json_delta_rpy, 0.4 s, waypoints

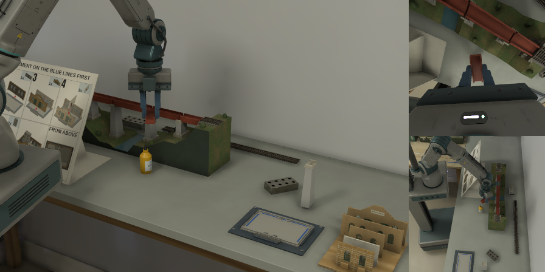R 441 -246 161, -1 -1 -100, 33 -94 1, 23. Camera -1038 -855 788, 88 27 -40, 30 -95 2

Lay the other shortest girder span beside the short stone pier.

{"arm": {"position": {"x": 61.5, "y": 103.5, "z": 20.0}, "rotation": {"roll": 0.3, "pitch": 0.0, "yaw": 24.5}, "grip": 0.17}}
